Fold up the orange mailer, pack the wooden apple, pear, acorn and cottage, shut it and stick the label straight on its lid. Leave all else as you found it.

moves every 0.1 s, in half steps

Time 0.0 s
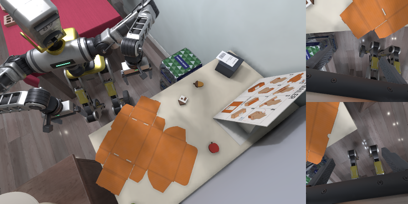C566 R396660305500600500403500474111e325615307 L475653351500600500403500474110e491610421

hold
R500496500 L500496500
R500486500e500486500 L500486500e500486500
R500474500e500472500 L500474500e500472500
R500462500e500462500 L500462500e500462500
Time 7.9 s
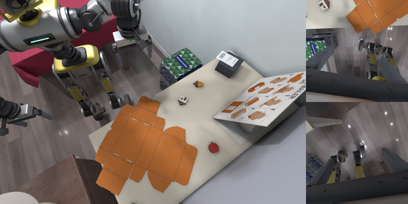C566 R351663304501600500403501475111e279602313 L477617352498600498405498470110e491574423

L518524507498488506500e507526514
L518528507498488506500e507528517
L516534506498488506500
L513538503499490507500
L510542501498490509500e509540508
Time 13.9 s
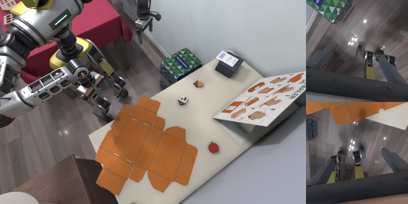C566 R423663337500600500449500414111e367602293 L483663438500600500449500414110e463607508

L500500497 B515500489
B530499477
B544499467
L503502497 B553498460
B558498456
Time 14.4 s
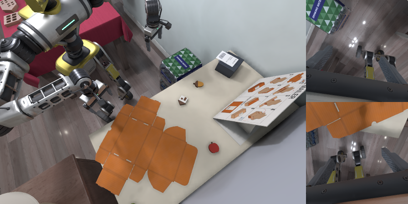C566 R428663326500600500443500418111e369602284 L496663422500600500443500418110e486607489

B557498457
R498500499 B551498461
B541498469
B527499479
B512500490
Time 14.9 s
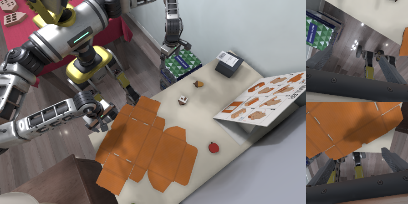C566 R437663302500600500432500427111e372602271 L517663388500600500432500427110e515607459

R500498503
hold
hold
R500502500
hold
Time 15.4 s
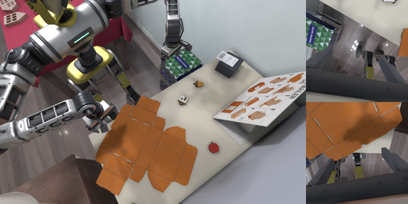C566 R437663301500600500431500427111e372602271 L518663386500600500431500427110e515607458

hold
hold
R487522473501488498480 L470512477500498500480
R473546445501474498500 L437526451499496502500
R460564426504468498500 L416536433499496502500
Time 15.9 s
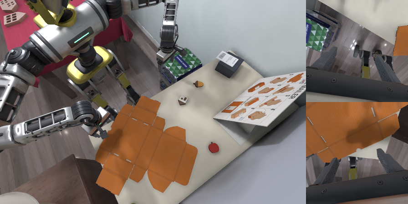C566 R434668296501600501438501421091e366604271 L511666381499600500432499426090e517609453

R459568419504464498500 L409538427497494500500
R458572417503462497500 L406540425497494500500
R457572415503462497500 L405538423499494502500e515530391
R457572415501466498500 L405540423499492502500e504534388
R460566421501470498500 L406538425497492500500e491536384
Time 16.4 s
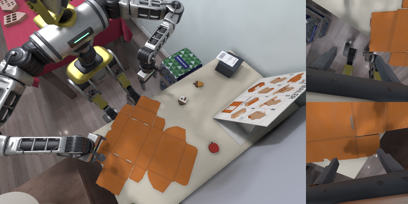C566 R422689271502600505470505405091e353610273 L484677359499600498437498422090e522617425

R475540452500482497500 L405540426496494502500
R490512484 L405538426496494502500
L405538426497494503500
L406540425499494502500
L406540425497494500500e437534401
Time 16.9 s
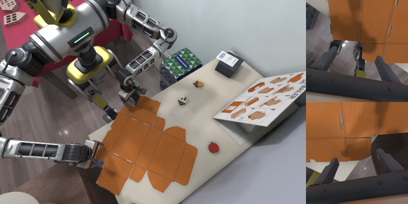C566 R419692267503600505475505403091e351611274 L458688339498600497442496419090e511629395

L413536430497496500500e437524414
R502500501 L444522457
L482508484499498502500
L501500498
R500500500
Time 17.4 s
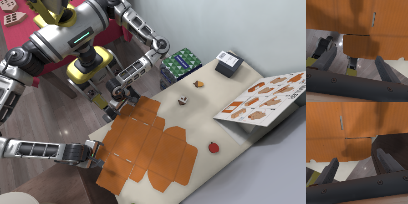C566 R419692267503600505475505403091e351611274 L449692331498600496444495417090e502633383

hold
hold
R499522502 L502522501498502499500
R499542502502500501500 L502542501
R499540502 L500540503
R499526502 L500526500
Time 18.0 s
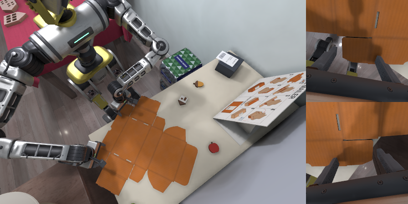C566 R419698267502600505475506403091e353614274 L449698331498600495443495418090e501635384

R500512506 L497514495
R505504510 L494504489
R507500514 L493498486
R507500514498500499500e501494498 L496498489498500499500
R504498517495502485500e478490505 L500498494490502487500
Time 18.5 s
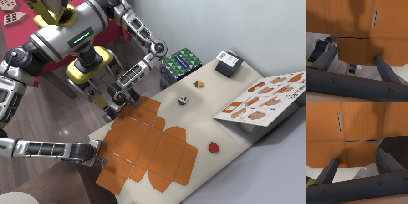C566 R420700269502600504474505403092e354614273 L448700330499600495443496418091e500636382

R505496522491504471500 L503496500482504474500
R503496527489506464500 L505492504476504469500
R504496530489508461500 L509494505476504469500
R505496531489508461500 L510494506476506469500
R505496534487508463500 L511492509475506468500e490492484
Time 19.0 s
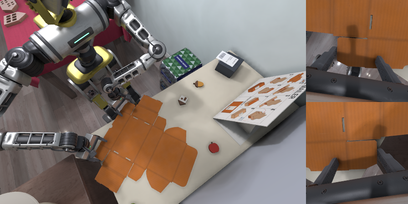C566 R420699273528596492469501405092e339613278 L450700332522596481441498420091e498635380

R506496536487508463500 L512492510475506468500
R507494538489512464500 L513494509477504472500
R513492537502524473500 L516492506478492489500
R517490536517536483500 L520490504479480506500
R518490531525540487500 L523488504480474514500
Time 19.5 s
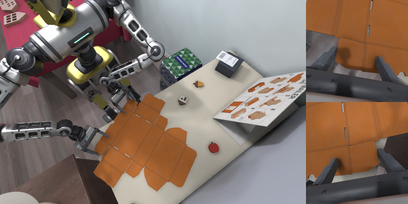C566 R421697280550584477449506414092e333614282 L456698335542583464444493417091e498636380

R516490527526542488500 L525488505480474517500
R514490520525542487500 L525488505479472519500e529502540
R513490519525538490500 L523490507483476520500e527498539
R509486523523514504500 L510486503497496521500e532484536
R505482531521490518494 L499480502512518526494e536468531
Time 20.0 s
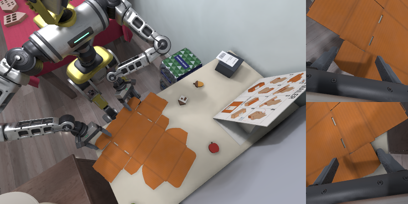C566 R423695283547585476426523437092e335615281 L462695338538585463464476410091e506635390

R506482529519480524500 L490480497518524526500
R508486525520480523494 L488486492516522524489
R507490522521480521500 L484488488515520526500
R510492525523480520488 L483488486512518526489
R512490526527480515500 L480486483505518528500
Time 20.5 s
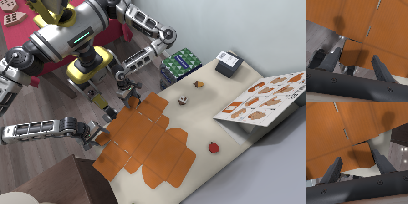C566 R423690289527596498433518428071e341614278 L460690338510596474451482415071e512628395

R515490529533480507490 L479488479498520533489
R511482520534480503500 L483484483494522534500
R510480519531480503490 L486480485494520532490
R516486524519486503500 L483486477496512520500e503494503
R525494532507494501489e528500489 L475496468498504509490
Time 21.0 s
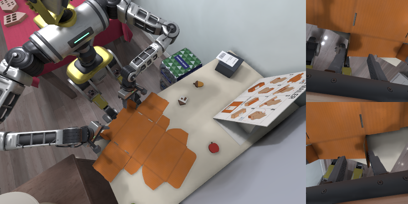C566 R427686295520594527444534424051e347614275 L455686333480594473444466424050e515627400

R527508536501500498500 L472508465
R525520535500502500490 L473520467498500499490
R519532527500500500500 L480532475
R513538519498500499490 L487538481500500500489
R505534507495500503500 L495534490505500497500
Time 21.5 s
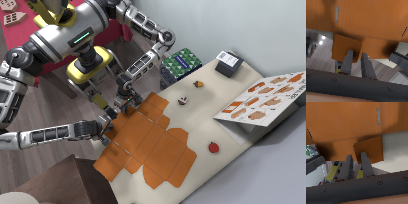C566 R433692303520594527444534424021e355618274 L449692325480594472444465425020e509631392

R498528499492500506490 L500526500509500492490
R497524495489500506500 L503522505511500491500
R497520495488500508500 L506522508511500491500
R498512496 L505514504507500495500
L502506501
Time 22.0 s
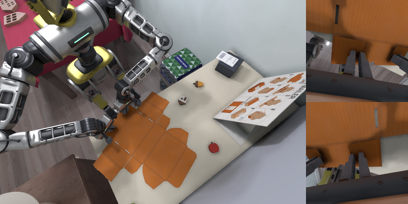C566 R432698302514597520443524422010e359620273 L449698325485597480442475423009e506632388

hold
hold
R501464493497498503540 L507464501503502497540
R505426485495496503540 L516426500504504495540e516448490
R510404469493494505540 L535404499505506494540e524434497
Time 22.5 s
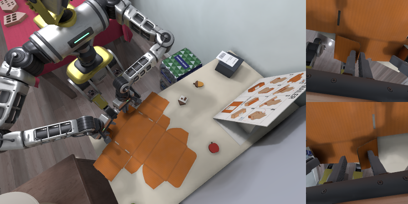C566 R433688300512598517444521420064e358617273 L451688325487598482440478423009e508627387

R514410446493492505540 L557410501507508495540e526440512
R526438417493490505500 L585438499507510495540
R536474399492490503500 L606472496508508494540
R546504394490492505500e551494493 L615504489508508494540
R553522398490492505500e568500495 L613522479507508492500
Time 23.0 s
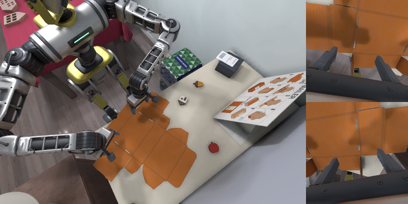C566 R440677279508599512449514415090e365611271 L474677324491599489434486427090e514617393

R562538406490492505500 L608538469507508492500
R567552416492492503500 L599550459507508492500
R572562425492492503500 L593558451505508494500
R570562437492494503500 L580558450505508494500
R547540464 L549538468
